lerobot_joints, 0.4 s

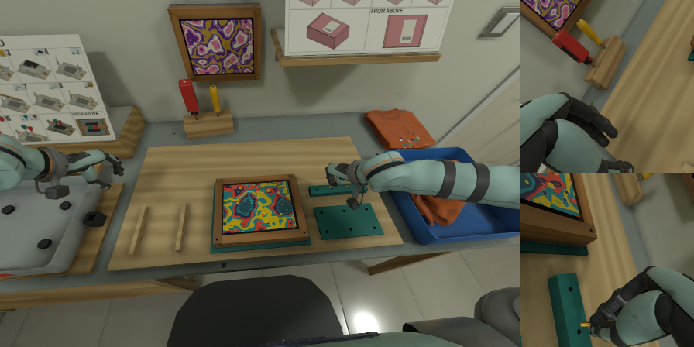R joints 48 81 -64 130 53 -62 61, 423 -262 76, 7 -21 -98, 86 50 -4, 0, tips 12 35 104, 18 41 105, 4 43 106. L joints 58 104 -67 127 83 -39 41, 425 339 168, 0 0 -100, -94 35 0, 28, tips 13 -19 105, 18 -60 106, 3 -59 105. Torso joints 256. Base. Camera 127 -6 572, 57 -6 -82, -8 -100 1
{"right_j1.pos": 48.2, "right_j2.pos": 80.7, "right_j3.pos": -64.4, "right_j4.pos": 129.8, "right_j5.pos": 53.3, "right_j6.pos": -62.0, "right_j7.pos": 60.9, "right_grip.pos": 0, "right_thumb_x.pos": 12.1, "right_thumb_y.pos": 34.7, "right_thumb_z.pos": 104.3, "right_index_x.pos": 17.6, "right_index_y.pos": 40.9, "right_index_z.pos": 104.9, "right_middle_x.pos": 3.5, "right_middle_y.pos": 42.6, "right_middle_z.pos": 105.9, "left_j1.pos": 58.2, "left_j2.pos": 104.5, "left_j3.pos": -67.3, "left_j4.pos": 127.1, "left_j5.pos": 83.3, "left_j6.pos": -39.0, "left_j7.pos": 41.3, "left_grip.pos": 35, "left_thumb_x.pos": 13.1, "left_thumb_y.pos": -19.0, "left_thumb_z.pos": 104.8, "left_index_x.pos": 17.9, "left_index_y.pos": -59.7, "left_index_z.pos": 105.6, "left_middle_x.pos": 3.2, "left_middle_y.pos": -59.5, "left_middle_z.pos": 105.4, "t1.pos": 256.0, "forward.pos": 0.0, "left.pos": 0.0, "turn_left.pos": 0.0}

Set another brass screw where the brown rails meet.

{"right_j1.pos": 54.8, "right_j2.pos": 66.9, "right_j3.pos": -67.1, "right_j4.pos": 136.3, "right_j5.pos": 57.1, "right_j6.pos": -85.3, "right_j7.pos": 78.5, "right_grip.pos": 0, "right_thumb_x.pos": 13.0, "right_thumb_y.pos": 39.1, "right_thumb_z.pos": 103.3, "right_index_x.pos": 17.3, "right_index_y.pos": 38.5, "right_index_z.pos": 103.9, "right_middle_x.pos": 3.7, "right_middle_y.pos": 41.5, "right_middle_z.pos": 104.9, "left_j1.pos": 58.1, "left_j2.pos": 104.2, "left_j3.pos": -67.4, "left_j4.pos": 126.9, "left_j5.pos": 82.9, "left_j6.pos": -38.9, "left_j7.pos": 41.4, "left_grip.pos": 35, "left_thumb_x.pos": 13.3, "left_thumb_y.pos": -19.2, "left_thumb_z.pos": 104.9, "left_index_x.pos": 17.9, "left_index_y.pos": -59.7, "left_index_z.pos": 105.6, "left_middle_x.pos": 3.3, "left_middle_y.pos": -59.9, "left_middle_z.pos": 105.3, "t1.pos": 257.4, "forward.pos": 0.0, "left.pos": 0.1, "turn_left.pos": 0.0}
